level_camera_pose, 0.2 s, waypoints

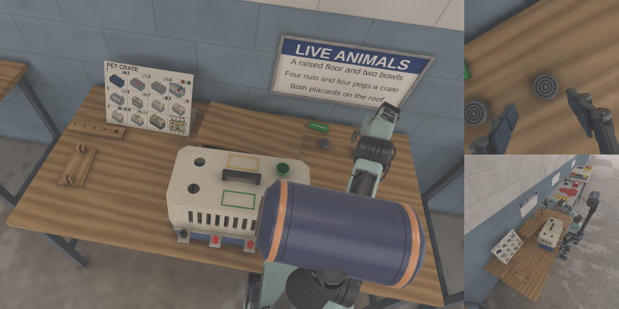R 650 1072 858, 12 96 25, 91 0 -42, 74. Base. Camera 1192, 4 81 58, 100 -5 0
R662768465512596525591500458074 B500500500

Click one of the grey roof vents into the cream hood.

R662768464512596526591500459074
